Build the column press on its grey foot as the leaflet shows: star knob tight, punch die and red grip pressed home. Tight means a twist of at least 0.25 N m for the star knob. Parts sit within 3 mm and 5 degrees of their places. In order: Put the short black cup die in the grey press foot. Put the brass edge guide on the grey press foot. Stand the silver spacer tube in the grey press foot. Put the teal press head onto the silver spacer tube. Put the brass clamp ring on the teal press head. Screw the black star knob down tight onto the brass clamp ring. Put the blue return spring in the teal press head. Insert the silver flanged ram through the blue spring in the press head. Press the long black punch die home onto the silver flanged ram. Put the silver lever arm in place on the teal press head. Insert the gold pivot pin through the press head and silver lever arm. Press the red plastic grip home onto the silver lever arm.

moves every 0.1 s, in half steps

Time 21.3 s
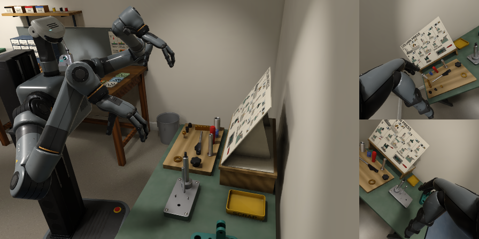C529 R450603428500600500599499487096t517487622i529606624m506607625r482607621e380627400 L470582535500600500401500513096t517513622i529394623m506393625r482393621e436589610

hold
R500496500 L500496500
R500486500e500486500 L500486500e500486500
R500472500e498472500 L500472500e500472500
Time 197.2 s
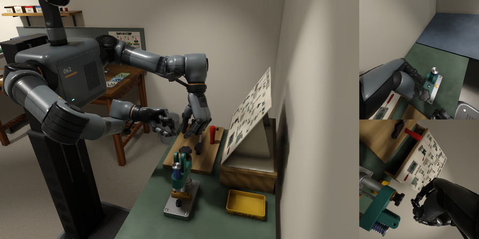C529 R482620453553521418584497554003t517532623i525559625m506545563r486543556e419577397 L497613437461592510445468578000t517465624i524445626m506456575r487460566e480587534

R464516472532524496500 L466508446487518468500t500495500
R470518469532522496500 L472508452486520469500t500495500
R474520469532520496500e467518477 L475514457487522471500t500497499i500503499
R478520467533518498500 L478522464489520472500t501491496i499510496m500500498r500500499
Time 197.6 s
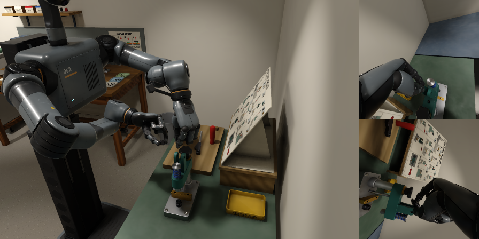C529 R474625446541540418591484538003t517532623i525559625m506545563r486543556e412583393 L491615425484599505453488588000t517461624i524449625m506456575r487460566e479589530

R483520464534516500500 L484528470489518476500t501490496i499511496m500500497r500500497
R486522462535516502500 L489532479491514480500t501496499i500504499m500500497
R486524462535516502500 L492528489493508488500m500500497r500500497
R488524461535514502500 L495522496497504495500m500500497r500500497
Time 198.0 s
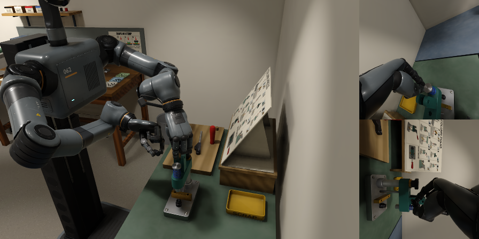C529 R470631438531561427595476521003t517532623i525559625m506545563r486543556e401585386 L489621420499600500462500593000t516461624i524451625m506456571r487460563e477592530

R491526462537512501500e444488471 L500512500t501496499m500500497r500499498
R491530462537512501500 Lt501497499i500502499m500500499
R491530462536512503500 L500500500r500499501
R493532461537512505500 Lm500500501r500500501
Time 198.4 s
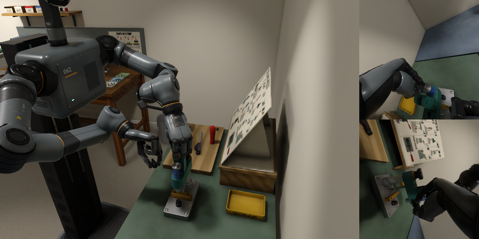C529 R468637431525577441596474507003t517532623i525559625m506545563r486543556e389583380 L489623420500600500463500593000t516462624i524451624m506456569r487459561e477593531

R494532463537514505500 Lt501497499i500499500m500500502r500500502
R494530467534512504500 Lm500500503r500501502
R496518480522506502500 Lr500501502
R498506492
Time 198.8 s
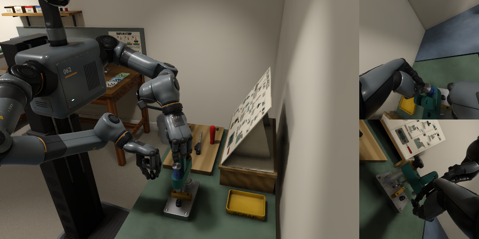C529 R467644424518591462597478492003t517532623i525559625m506545563r486543556e379580377 L488623420500600500463500593000t516463624i524452624m506456572r487460564e477593531

Lm500500501r500500501
hold
hold
hold
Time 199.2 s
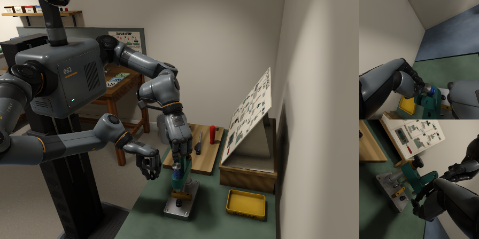C529 R467644424518591462597478492003t517532623i525559625m506545563r486543556e378580377 L489623420500600500463500593000t516463624i524452624m506456573r487460565e477593531

R500514487514506501500 Li500498501
R498528471531512504500 Lt500496499
R497534465538512502500e462476493 Li500499500
R500532466537512501500e468478495 Lt501495499i500502499m500500498r500500499
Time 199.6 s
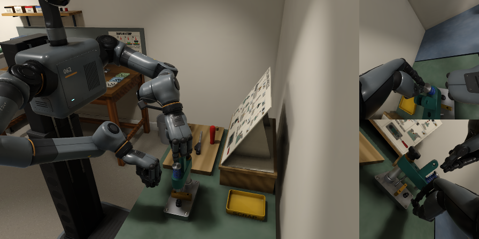C529 R466650420514597478597482482003t517532623i525559625m506545563r486543556e373577376 L489623420500600500463500593000t515461623i524450625m506456573r487460565e477593531

R504530469537512501500e469488496 Lr500499498
R506528469537512501500 Lt501497499i500499500m500500498
R506526469536512499500 Lt501498499i500497501m500501500r500500499
R509526470538514498500 Lm500500502r500501501
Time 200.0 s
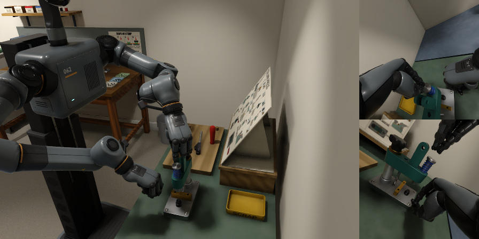C529 R467656414513599504594488469003t517532623i525559625m506545563r486543556e367575376 L489623420500600500463500593000t515462624i524452624m506456571r487459563e477593531

R512524471537514496500 Lt501497499i500499500m500500502r500501502
R514522475537514496500 Lt501496499i500501499m500499500r500500501
R516520475537514496500 Lt501496499m500500498r500499499
R517518477536516494500 Lt501497499i500499500r500499498
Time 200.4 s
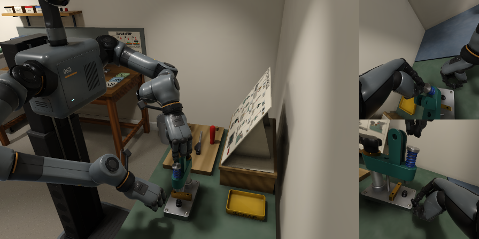C529 R471661408518593532590498456003t517532623i525559625m506545563r486543556e364578376 L488623420500600500463500593000t515462623i524452624m506456571r487459563e477593531

R517516477534516495500 Lr500500499
R518516479534516495500 Li500498500m500500501
R522516481536516494500 Lm500500501
R522516486537516496500
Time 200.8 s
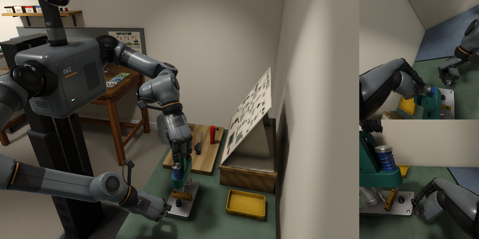C529 R476665405526581553584508446003t517532623i525559625m506545563r486543556e364583377 L488623420500600500463500593000t515462623i524452624m506456571r487459563e477593531

R523514492535516497500
R524512498532516496500
R524508510526512497500 Lt501497499
R522506520520510499500
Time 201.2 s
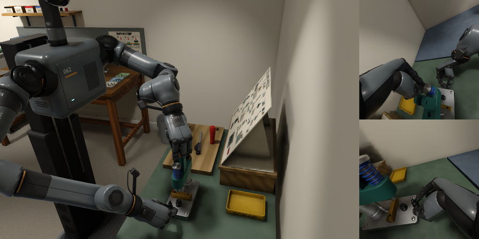C529 R481666406534567567579519441003t517532623i525559625m506545563r486543556e366589379 L488623420500600500463500593000t515462623i524452624m506456571r487459563e477593531

R516502521511506499500
R509502516 Lm500500499
R505498509500500500500
hold
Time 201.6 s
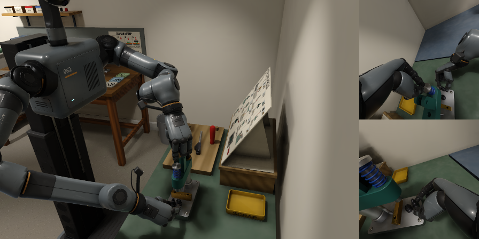C529 R483667409535564568578521441003t517532623i525559625m506545563r486543556e367592380 L488623420500600500463500593000t515462623i524452624m506456571r487459563e477593531

hold
Lr500500499
Li500498500
Li500498500
Li500498500
hold
R501500502
R502498504 L500502500
R505498509500502500500 L500506500
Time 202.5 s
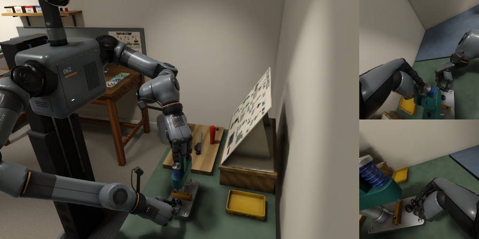C529 R483667409535564568578521440003t517532623i525559625m506545563r486543556e367592380 L489623420500600500463500593000t515462623i524452624m506456570r487459562e477593531

R509498516 L501512502499502498500
R510498522 L501516502
R511498526 L501516502t500497499
R513498525 L500514500
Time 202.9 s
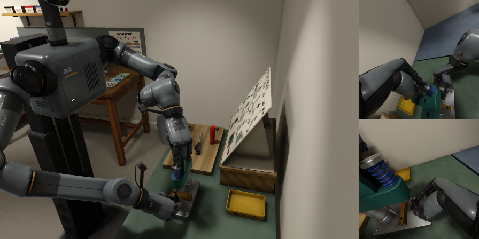C529 R486666414535564568577521440003t517532623i525559625m506545563r486543556e369595381 L489626420501600500463501593000t515462623i524452624m506456570r487459562e477594531

R510500519 L500510500
R507498512e508504502 Lt501497499m500500499
R502500508e504500500 L500502500
Re500500500 Li500498500
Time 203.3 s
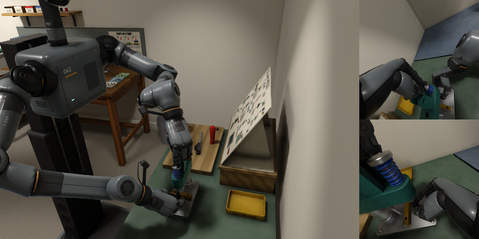C529 R487666416535564568577521440003t517532623i525559625m506545563r486543556e370596381 L489627420501600500463501593000t514462623i524452624m506456570r487459562e476595531

R500500500 Li500498500
Li500498500
Li500498500m500500499r500500499
R500498500t505526490i498476489 Li500498500
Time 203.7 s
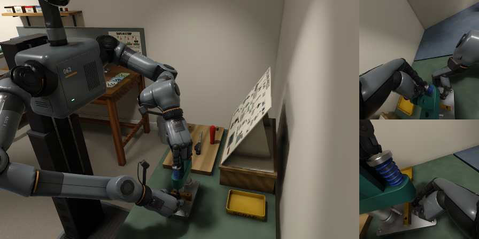C529 R487666416535564568577521440003t517532623i525559625m506545563r486543556e370596381 L489628420501600500463501593000t514462623i524452624m506456569r487459562e476595531

R500496500 Li500498500
R500494500 Li500498500
R500492500 Li500498500
R500490500 Li500498500
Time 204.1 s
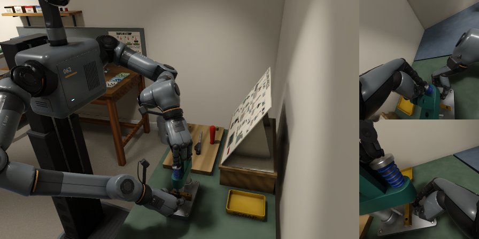C529 R487665416536564568577521440003t516533623i525559625m506545563r486543556e370595381 L489628420501600500463501593000t514462623i524452624m506456569r487459561e476595531

R500490500 Li500498500
R500492500 Li500498500
Li500498500
R498498501 Li500498500
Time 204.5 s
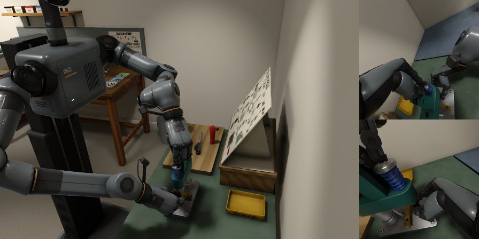C529 R487664416536564568577521440003t516533623i525559625m506545563r486543556e370594380 L489628420501600500463501593000t514462623i524452624m506456569r487459561e476595531

Li500498500
Li500498500
Li500498500
Li500498500
R500498500 Li500498500
R500494500 L498500501498500501500i500498500
R500490500 L498502501i500498500
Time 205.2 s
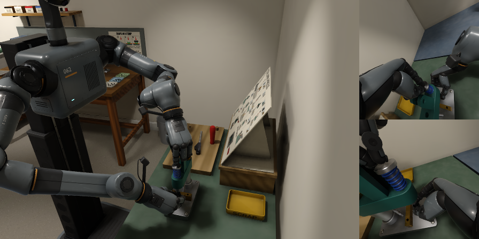C529 R487664416535564568577521440003t516533623i525559625m506545563r486543556e370594380 L489628420501600499463501593000t514462623i524452624m506456569r487459561e476595531

R500488500t507525490i498475488 L500502500i500498500
R498490501 L500502500i500498500
R500490500 Lt501495498i500500499
L498504501t502485494i499509494
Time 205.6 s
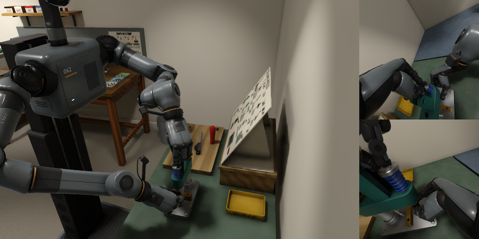C529 R487662416535564568577521440003t516533623i525559625m506545563r486543556e370593380 L489628420500600499463501593000t514462623i524452624m506456569r487459561e476595532

R502492499499500498500 Lt504477490i499518489m500500498r500499499
L498504501t504477489i499519487m500500497r500499498
Lt505479491i498518489r500499497
Li499514492m500500497
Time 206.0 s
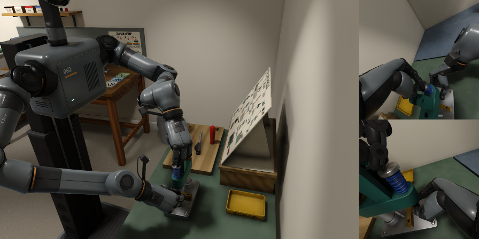C529 R487661416536565568577521440003t516533623i525559625m506545563r486543556e370593380 L489628420500600499463501593000t512450617i523461618m506456566r487458559e476595532

Lt506487495i499510495m500499498r500499498
R497496499 Li499511494m500499498r500499498
Lt507487495m500500498
Li499512493
Lt507487495
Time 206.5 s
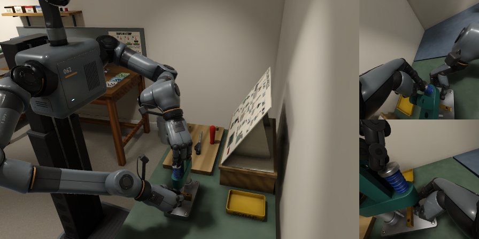C529 R487661416536565568577521440003t516533623i525559625m506545563r486543556e370593380 L489628420500600499463501593000t512449618i523460620m506455564r486457556e476595532

Lt506491497i500508496m500500498r500499498
Lt505498500i500501500m500500497
Lt503506502i500494503m500499497r500499498
R500498500 Lt504504502i500496502m500500501r500501501
